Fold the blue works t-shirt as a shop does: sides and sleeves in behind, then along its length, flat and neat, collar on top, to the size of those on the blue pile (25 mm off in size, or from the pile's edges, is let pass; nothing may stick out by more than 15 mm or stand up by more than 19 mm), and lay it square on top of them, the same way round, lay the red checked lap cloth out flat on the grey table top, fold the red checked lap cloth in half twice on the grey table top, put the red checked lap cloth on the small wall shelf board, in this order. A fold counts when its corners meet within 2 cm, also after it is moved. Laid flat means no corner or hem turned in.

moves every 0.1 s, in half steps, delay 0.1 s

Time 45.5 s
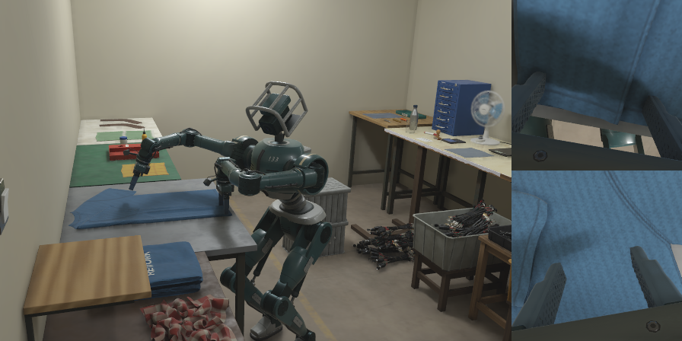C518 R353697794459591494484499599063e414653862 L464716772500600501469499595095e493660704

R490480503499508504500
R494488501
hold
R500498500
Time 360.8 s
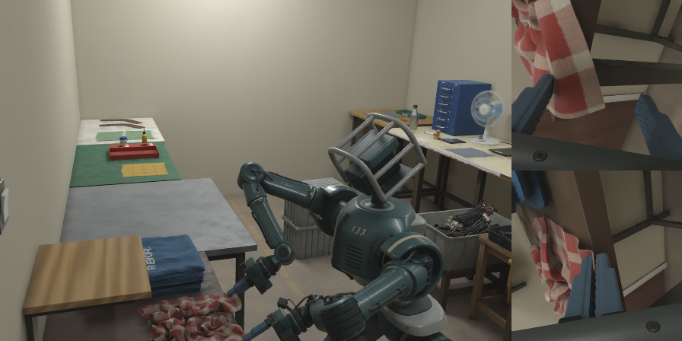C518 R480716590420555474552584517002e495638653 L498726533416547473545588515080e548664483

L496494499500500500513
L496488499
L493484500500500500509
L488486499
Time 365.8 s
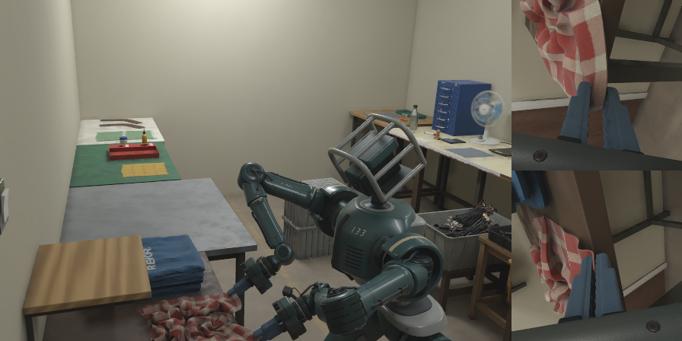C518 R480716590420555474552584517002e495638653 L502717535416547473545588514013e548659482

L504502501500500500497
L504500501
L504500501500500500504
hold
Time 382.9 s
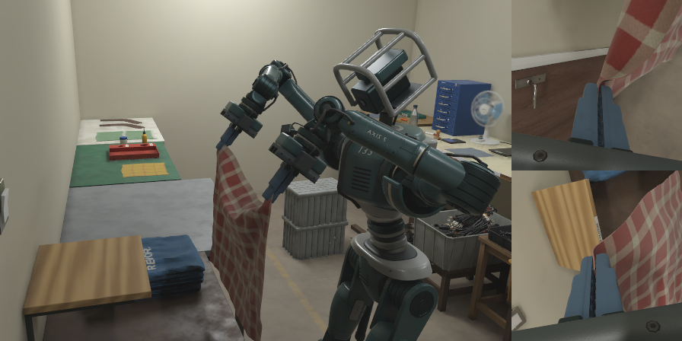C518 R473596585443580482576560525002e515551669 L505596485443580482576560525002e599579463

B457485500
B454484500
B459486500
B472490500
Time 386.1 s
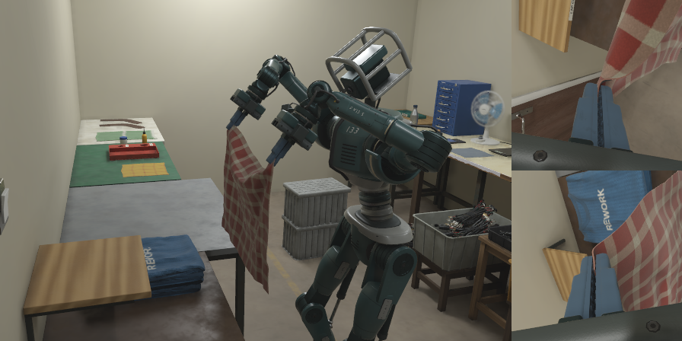C518 R475596653442580481576561525002e518551735 L508596553442580482576560525002e601579530

B501463500
B501462500
B500461500
B500461500
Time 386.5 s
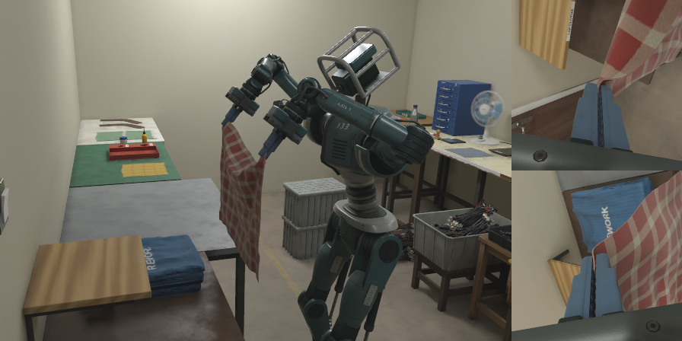C518 R469596671442580481576561525002e512551755 L502596571442580482576560525002e595579549

B500461500
B501460500
B501459500
B500460500
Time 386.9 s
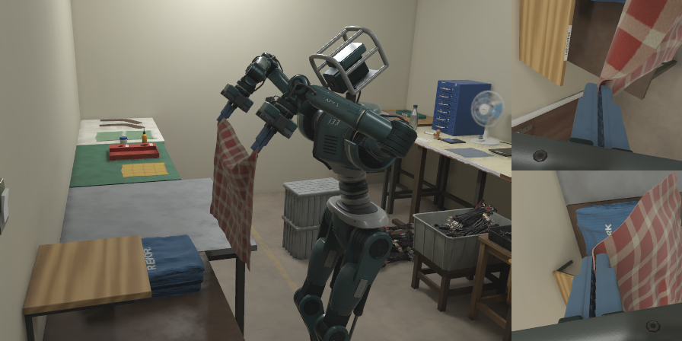C518 R465595685442579481575561525002e508551767 L497596585442580482576560525002e591579561

B500460500
B500459500
B501459500
B501459500
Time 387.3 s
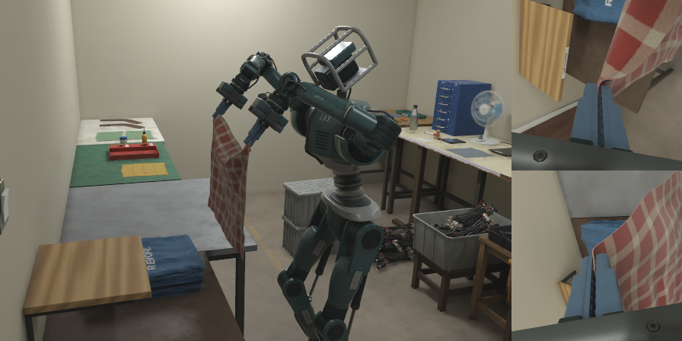C518 R458595704442579481576561525002e501551788 L491596604442580482576560525002e584579583

B501460500
B500459500
B500459500
B500460500
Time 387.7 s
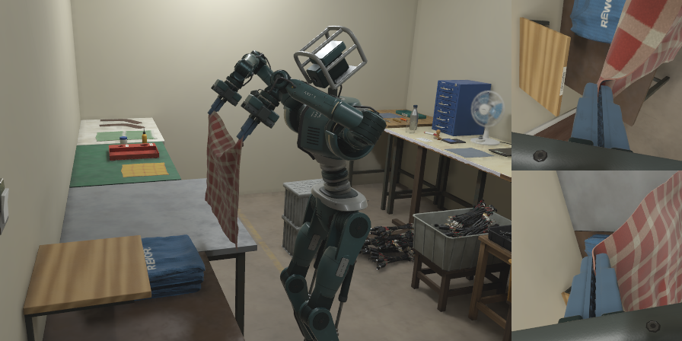C518 R453595721442579481576561525002e495551805 L485596621442580482576560525002e578579600

B501460500
B501461500
B500461500
B500462499
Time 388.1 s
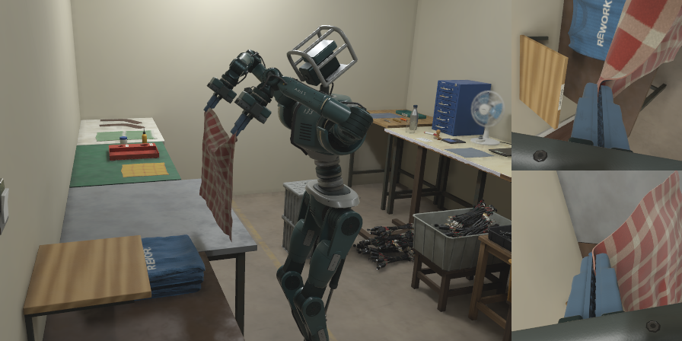C518 R447596736442580481576561525002e491551818 L480596636442580482576560525002e574579612

B500462499
B501463500
B501463501
B500464500
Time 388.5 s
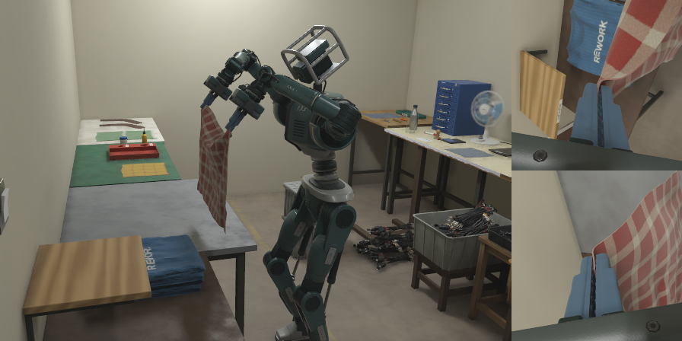C518 R442596751442579481576561525002e485551834 L475596651442580482576560524002e568579628

B500465500
B500466500
B501467500
B501468500
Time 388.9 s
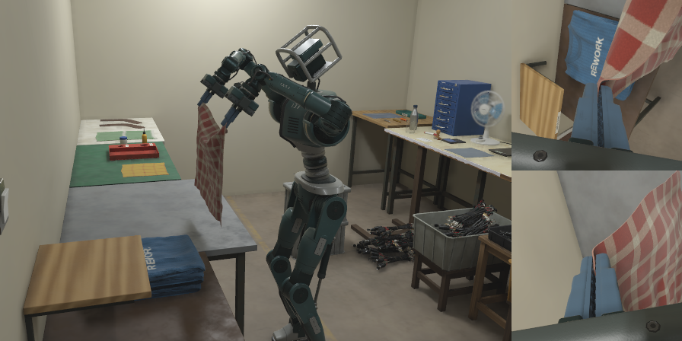C518 R438595766442579481576561525002e481551848 L470596666442580482576560524002e564579642

B500469500
B500470500
B500472500
B500473500
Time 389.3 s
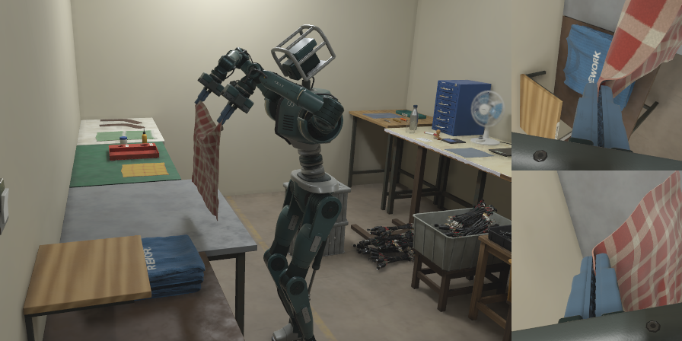C518 R433595779442579481576561525002e476551861 L466595679442580482576560524002e559579655

B500474500
B501475500
B501476500
B500478500
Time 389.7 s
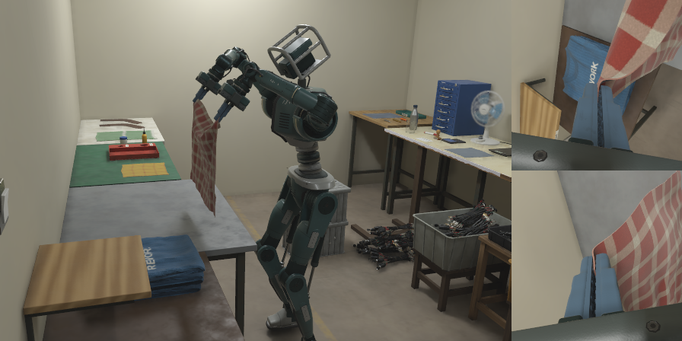C518 R429596791442579481576561525002e472551874 L461595691442580482576560524002e555579669

B500480500
B500481500
B500482500
B500484500
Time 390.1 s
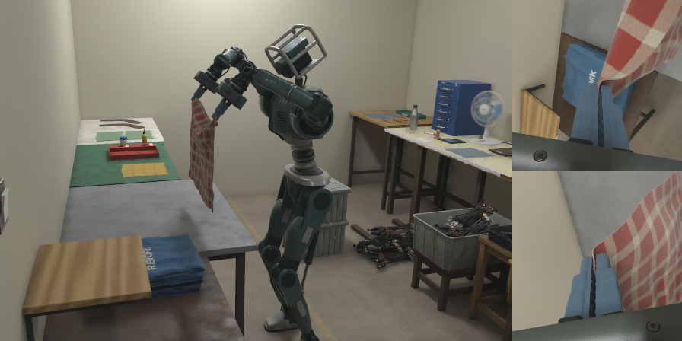C518 R427595798442579481576561525002e470551881 L459596698442580482576560524002e553579675

B500486500
B500487500
B500489500
B500490500
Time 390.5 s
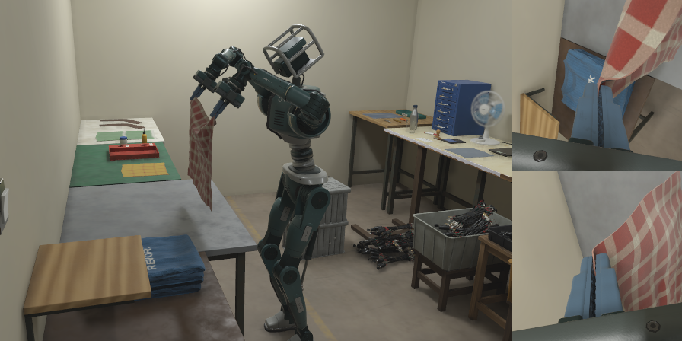C518 R425596803442579481576561525002e468551887 L457596703442580482576560524002e551579681

B500492500
B500494500
B500495500
hold
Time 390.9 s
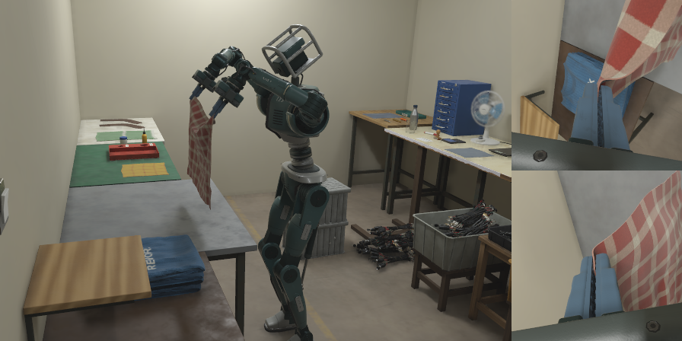C518 R424596807442579481576561525002e467551890 L456596707442580482576560524002e549579685

hold
hold
hold
hold
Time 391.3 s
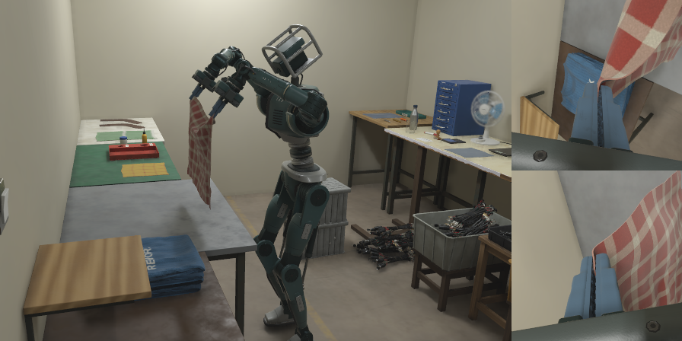C518 R424596807442579481576561525002e466551891 L456596707442580482576560524002e549579685

hold
hold
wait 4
R489502502499500502500 L490502500499500502500
R476504503 L477504501
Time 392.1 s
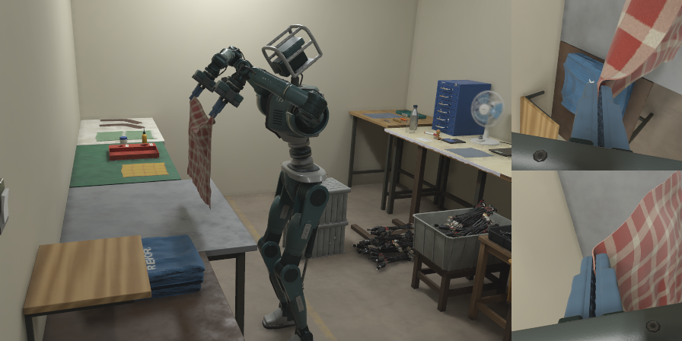C518 R424596807442579481575561525002e466551891 L456596707442580481576561524002e549579685

R460506504499500504500 L459506503499500504500
R448506505497500508500 L449506503497500508500
R443506504496500509500 L444506502496500509500
R443508504497500508500 L444506502499500509500
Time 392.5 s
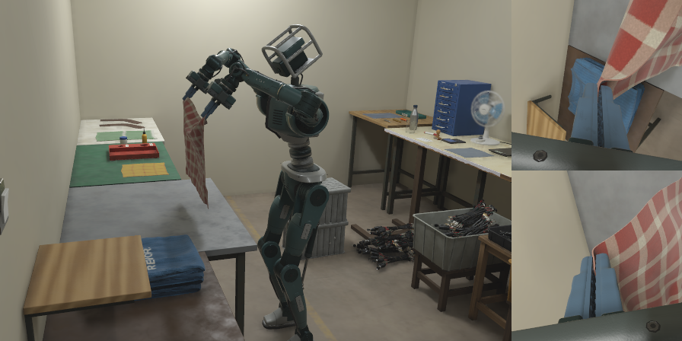C518 R414597808439577480573564523002e464554891 L447597707439577480573564523002e544578686

R443506504499500509500 L444508502499500509500
R443506504499500509500 L444508502497500508500
R442506505497500508500e491510499 L446506503497500508500e467490511
R442508505497500508500 L446506503497500508500e469492512
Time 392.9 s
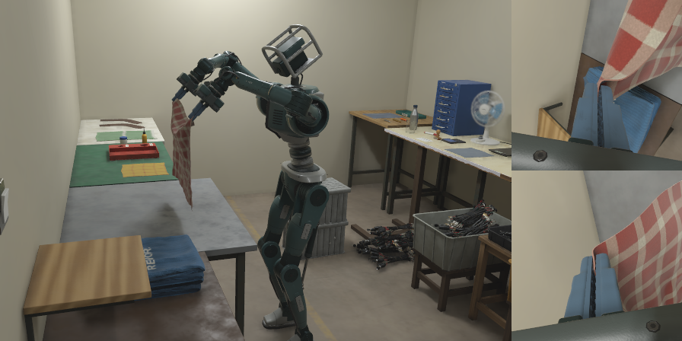C518 R402598809435573479569569523002e461557891 L435598707435573479569568523002e536577688

R445508505497500508500 L444508502497500508500e466496513
R446512503497500508500 L446512501497500508500
R444512502498500506500 L446512501498500506500
R446514503499500504500 L447514502498500506500
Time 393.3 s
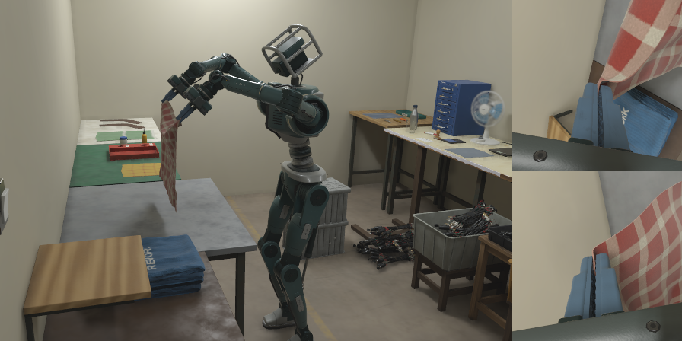C518 R389601810431569478565573521002e459560890 L422601708431569477566572521002e529576691

R446514503498500506500 L447514502498500506500
R446514503498500506500 L448514500498500506500
R445514505498500506500 L447512499498500506500
R446514503 L447512502
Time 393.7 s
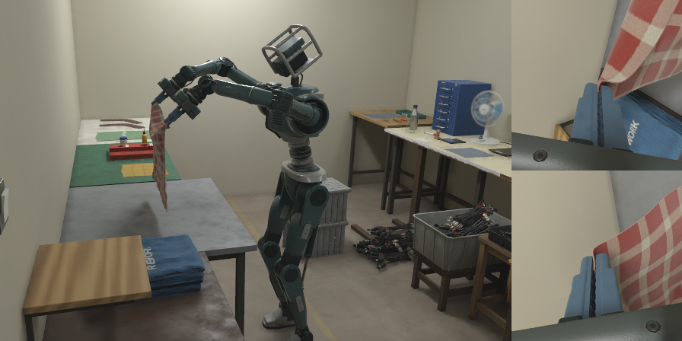C518 R377604810428566477563575520002e455564888 L411604708429566476563575520002e520578694

R446514503498500506500 L447514502499502504500e464500523
R446514503498500506500 L446514501498502506500e464504523
R447514506498500506500 L448512500498500506500
R446514503498500506500 L448514500498500506500
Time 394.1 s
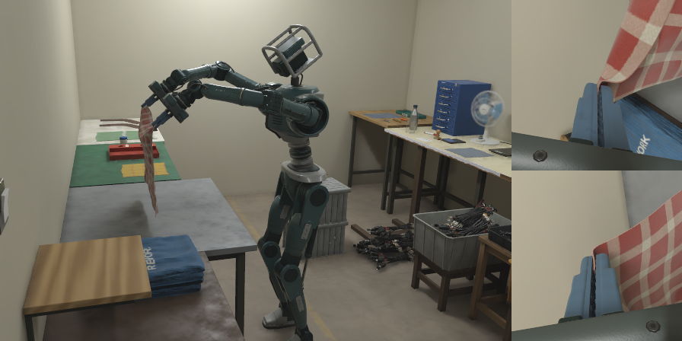C518 R364607811426563476560578519002e451570883 L398607708426563476560578519002e510579700

R447516499 L447516499498500506500
R449518496498500503500 L447518495
R450520491498500503500 L451520490499500504500
R450522487499500504500 L452522488499500504500
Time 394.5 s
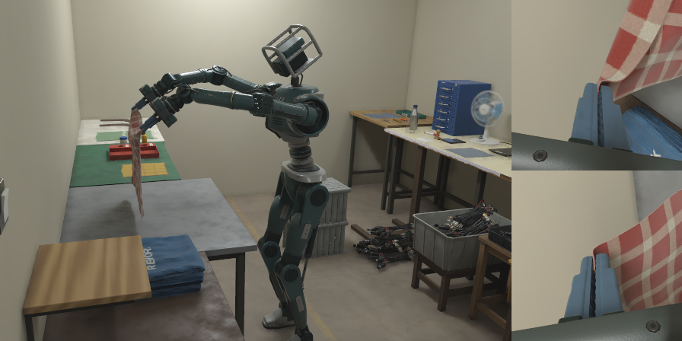C518 R352611811424561475558580518002e447576876 L386611706424561476558580519002e501583707

R451522482499500504500 L452524485498500503500
R453522484499500504500 L452522485498500503500
R462518488 L462516488
R476512493499500502500 L476510493
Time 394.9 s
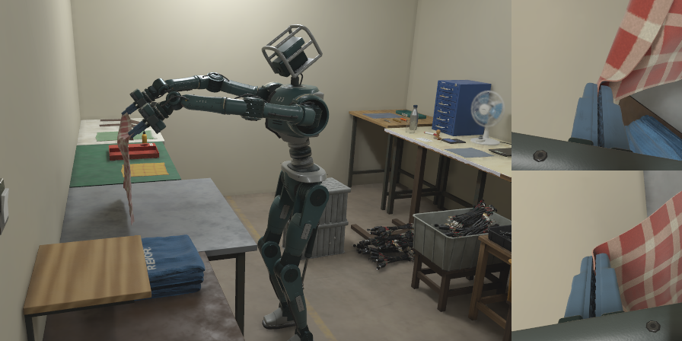C518 R343616807423559475556581518002e445582868 L377616703423559475556581518002e495588713

R491504496 L490504497
hold
R500500500 L500498500
hold
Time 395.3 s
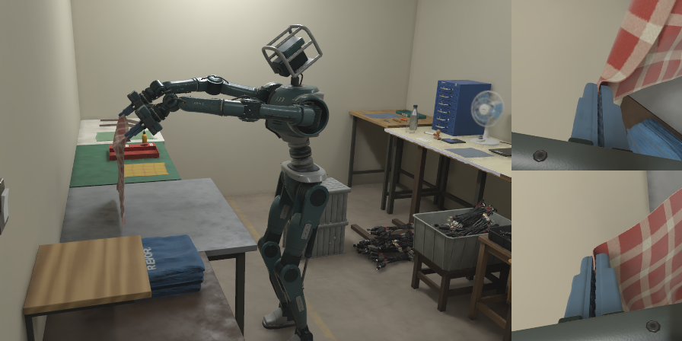C518 R341617807423558475555581518002e444585864 L375617703423559475556581518002e492590716

hold
L500500500
hold
hold
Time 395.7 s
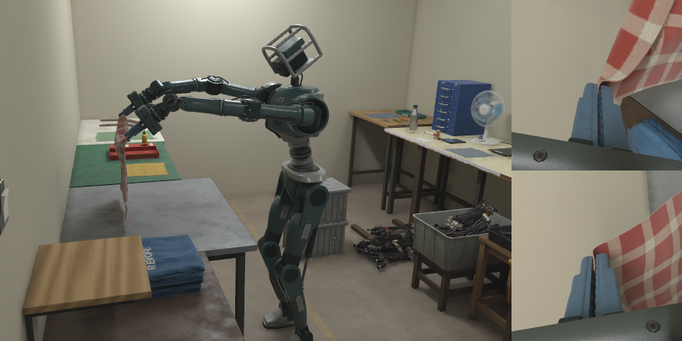C518 R341617807423558475556581518002e444585864 L375617703423559475556581518002e492590716

hold
hold
hold
hold
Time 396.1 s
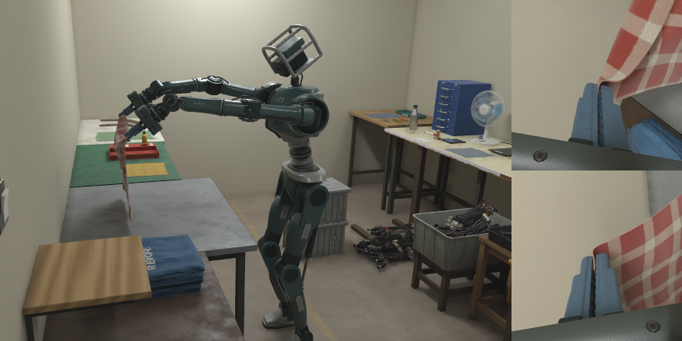C518 R341617807423558475556581518002e444585864 L375617703423559475556581518002e492590716

hold
hold
hold
hold
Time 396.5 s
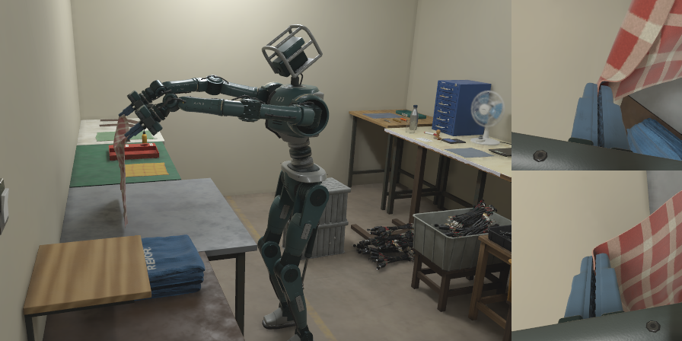C518 R341617807423558475556581518002e444585864 L375617703423559475556581518002e492590716

hold
hold
hold
hold
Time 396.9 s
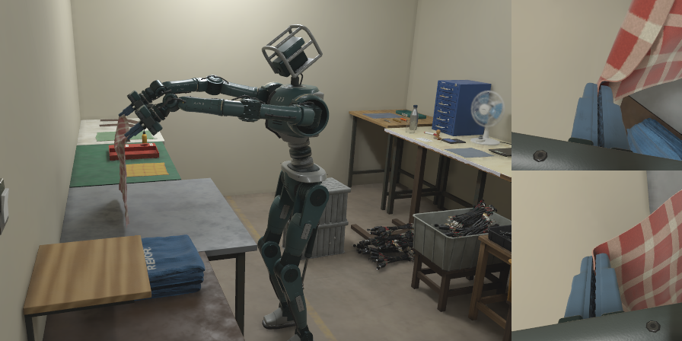C518 R341617807423558475556581518002e444585864 L375617703423559475556581518002e492590716

hold
hold
hold
hold
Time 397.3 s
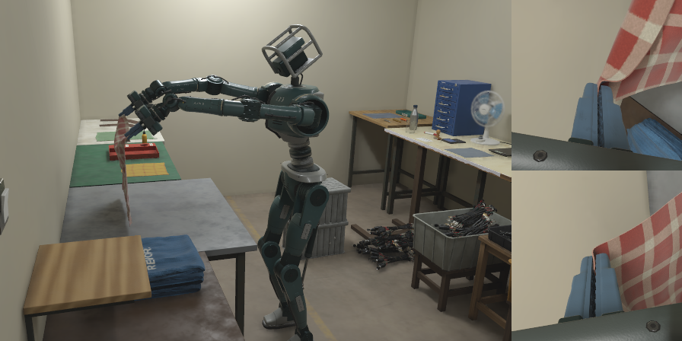C518 R341617807423558475556581518002e444585864 L375617703423559475556581518002e492590716

hold
hold
hold
hold
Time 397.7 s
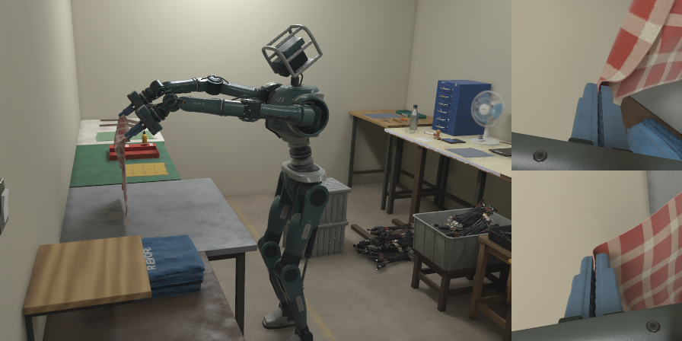C518 R341617807423558475556581518002e444585864 L375617703423559475556581518002e492590716

hold
hold
hold
hold
